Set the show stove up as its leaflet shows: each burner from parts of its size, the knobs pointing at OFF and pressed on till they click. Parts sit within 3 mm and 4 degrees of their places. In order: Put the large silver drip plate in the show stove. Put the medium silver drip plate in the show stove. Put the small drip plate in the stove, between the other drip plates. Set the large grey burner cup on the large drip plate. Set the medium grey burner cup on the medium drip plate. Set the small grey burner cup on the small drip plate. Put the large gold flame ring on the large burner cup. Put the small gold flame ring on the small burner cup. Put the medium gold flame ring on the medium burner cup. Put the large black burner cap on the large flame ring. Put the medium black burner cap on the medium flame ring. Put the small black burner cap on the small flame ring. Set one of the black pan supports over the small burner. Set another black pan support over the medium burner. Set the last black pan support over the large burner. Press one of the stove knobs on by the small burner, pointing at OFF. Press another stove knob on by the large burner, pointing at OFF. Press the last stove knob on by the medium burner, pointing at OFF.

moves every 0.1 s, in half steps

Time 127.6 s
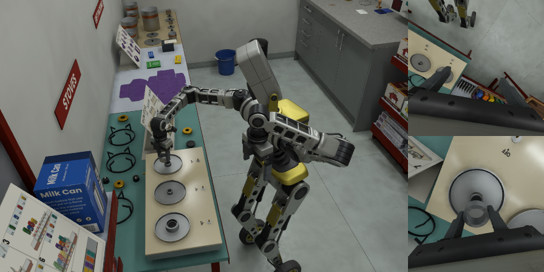C537 R428785580500600500580500440051e463728643 L531699463500600500546500411110e595678456

R512526509
R512532509
R512532508
R508530506
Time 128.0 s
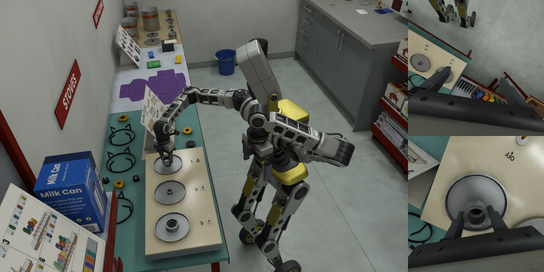C537 R431791582500600500580500440051e465730646 L531699463500600500546500411110e595678456

R502526504
R500520500
R500514498
R500508500
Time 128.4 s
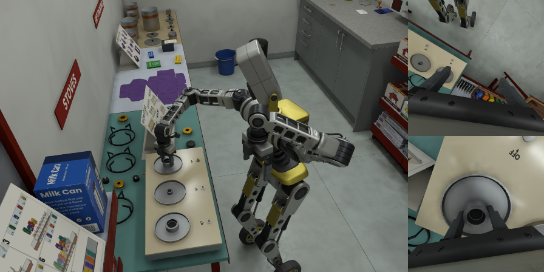C537 R431796582500600500580500440051e465732646 L531699463500600500546500411110e595678456

hold
hold
R500500500500500500517
hold
hold
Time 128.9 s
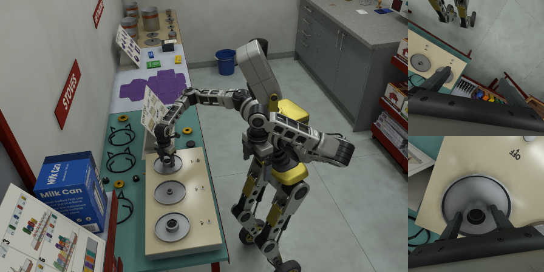C537 R431796583500600500580500440068e465732646 L531699463500600500546500411110e595678456

hold
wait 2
R500480500
R502456504
R513434519500498500500
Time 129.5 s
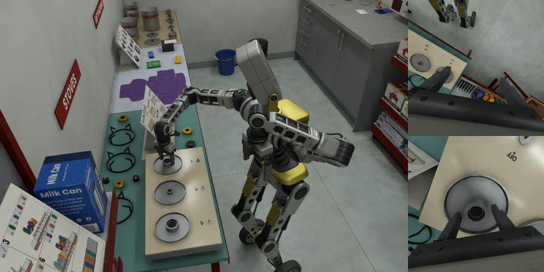C537 R431792583500600500580500440068e465731646 L531699463500600500546500411110e595678456

R523426535498494500500e520468541
R538434552496488502500e535466561
R549446564496482502500e549478572
R555458572496478502500
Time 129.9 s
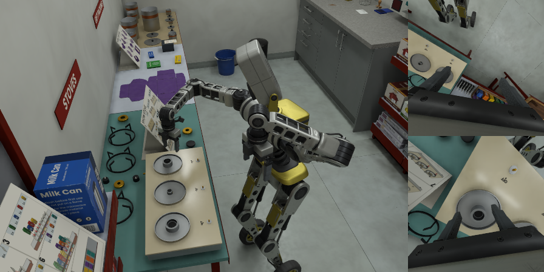C537 R439777593498600498585500447068e473725659 L531699463500600500546500411110e595678456

R555468574494478502500
R557474576494478502500
R559480576494478502500
R559484576494480502500
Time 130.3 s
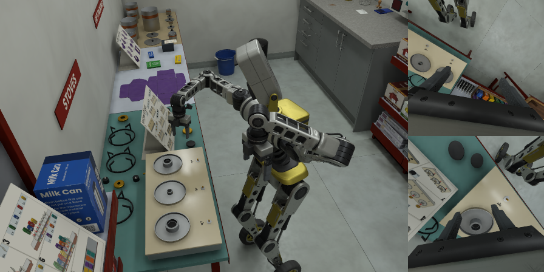C537 R452771610496600492592500462068e491722676 L531699463500600500546500411110e595678456

R555488572496484500500
R544490556
R532494541500496500500e555502522
R515498521
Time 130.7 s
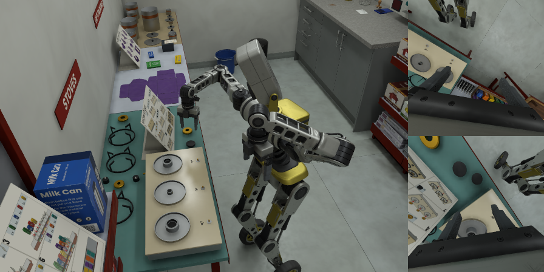C537 R461769622496599490595500469068e508721684 L531699463500600500546500411110e595678456

R504500508
hold
hold
hold
B500500504
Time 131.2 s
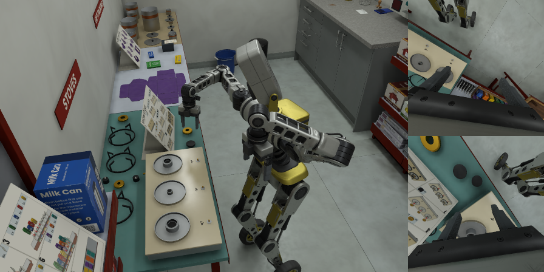C537 R462769624496599490595500469068e510721685 L531699463500600500546500411110e595678456

B500500511
B500500519
B500500527
R500500498 L502500500 B500500535
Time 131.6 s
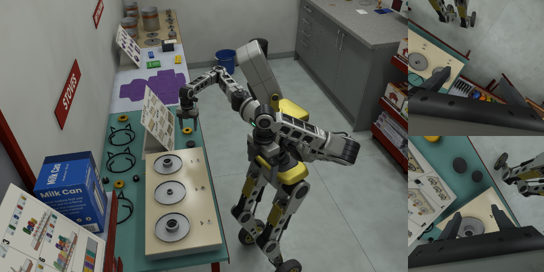C537 R459769618497599490597500474068e503721681 L537699461500600500551500414110e601678458

B500500542
R500500498 B500500548
B500500554
B500500560
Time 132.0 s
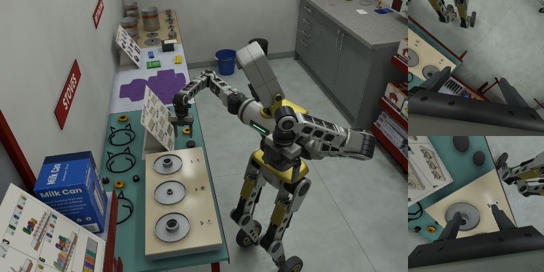C537 R454769604498599490599500486068e488721670 L551699458500600500561500421110e617678464

B500500565
L502500498 B500500569
B500500573
R501500498 B500500577
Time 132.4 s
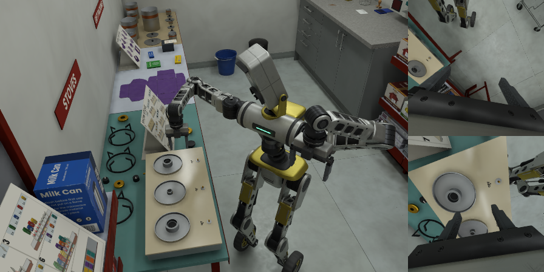C537 R449769577501599490600500510068e468721651 L577699457500600500578500437110e638678476

B500500580
B500500581
B500500582
B500500582
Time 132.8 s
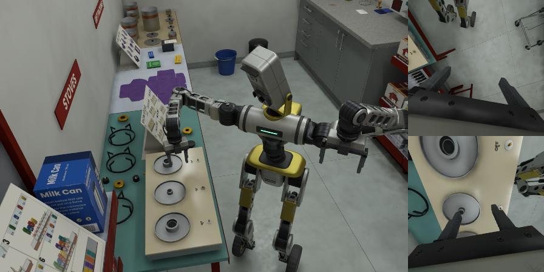C537 R452769547503599490594500534068e451721624 L605699463500600500591500458110e659678496

B500500582
B500500580
B500500578
B500500575
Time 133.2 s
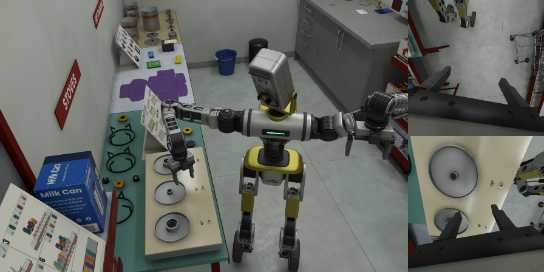C537 R461769519506599491583500556068e441721594 L630699475500600500598500482110e674678521

B500500572
B500500568
B500500563
B500500558
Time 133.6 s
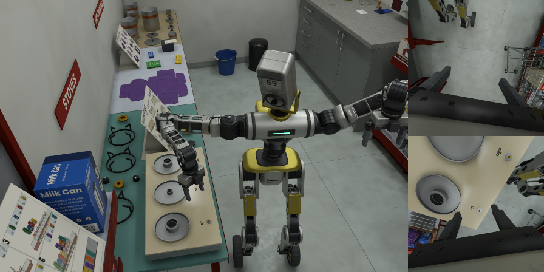C537 R474769498507599493569500572068e439721567 L648699490500600500600500503110e682678544

R498500501 B500500552
B500500545
L497500499 B500500538
B500500531
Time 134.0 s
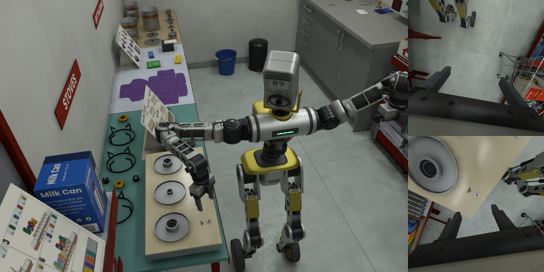C537 R485769485508599494559500581068e441721549 L659699502500600500599500517110e685678560

B500500524
B500500516
R498500501 L499500498 B500500508
B498500502
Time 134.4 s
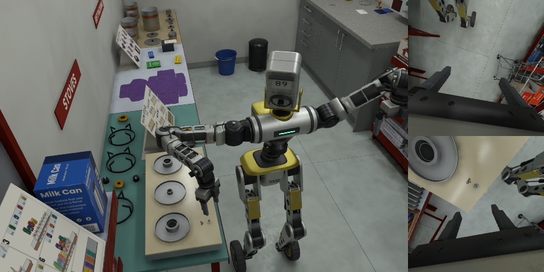C537 R489769481508599494554500584068e442721542 L662699507500600500598500522110e685678566

B492500499
B484500499
B476500500
B468500501
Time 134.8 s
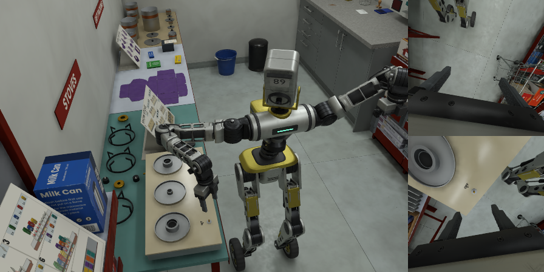C537 R488769487508599494554500584068e441721548 L661699512500600500598500522110e683678572

B461500501
B455500501
B450500500
B444500500
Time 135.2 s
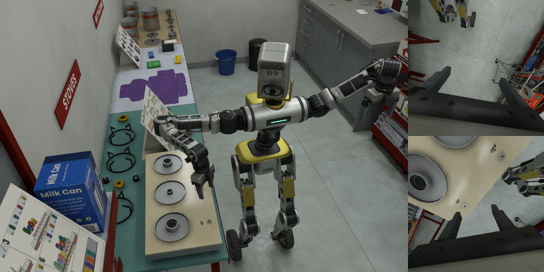C537 R484769506509599494554500584068e437721567 L657699531500600500598500522110e679678591

B439500501
B436500501
B433500500
B431500500
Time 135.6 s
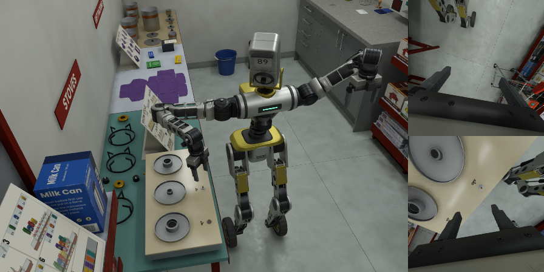C537 R478769533509599494554500584068e431721594 L650699559500600500598500522110e673678618

B430500501
B430500501
B431500501
B432500500
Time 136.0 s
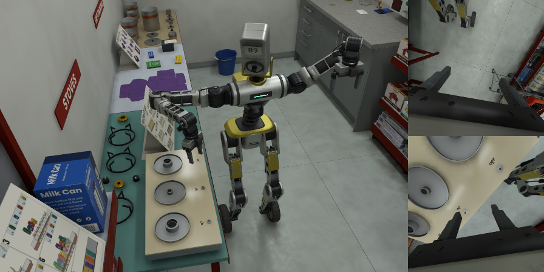C537 R471769563509599494554500584068e424721624 L644699589500600500597500522110e666678649

L500500500 B434500500
B438500501
B442500501
B447500500
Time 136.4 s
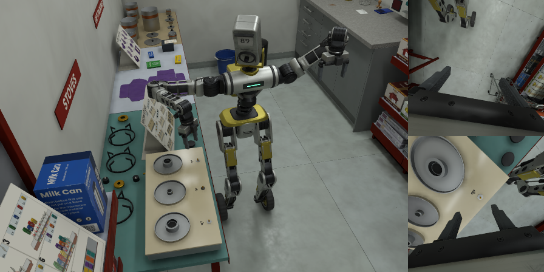C537 R465769587509599494554501584068e418721651 L638699614500600500597500523110e660678676

R500500500 B453500500
B459500501
B465500501
B473500500
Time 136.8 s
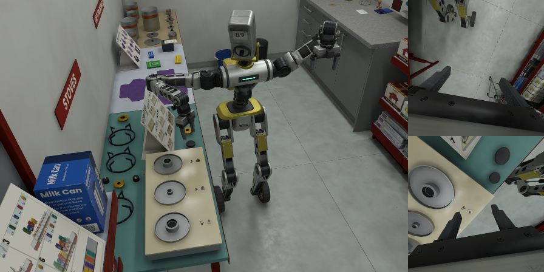C537 R461769608509599494554501584068e413721669 L633699635500600500597500523110e656678695

B481500500
B488500500
B495500499
B498500492
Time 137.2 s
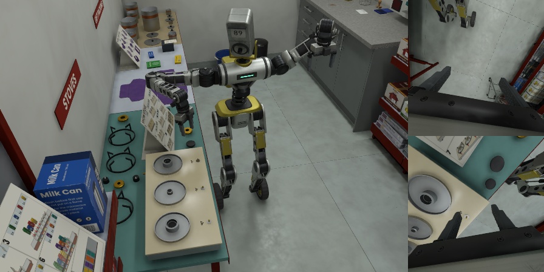C537 R459769614509599494554501584068e412721675 L632699641500600500597500523110e654678700

B496500480
B492500466
R497500503 B488500454
L498498501 B485501444
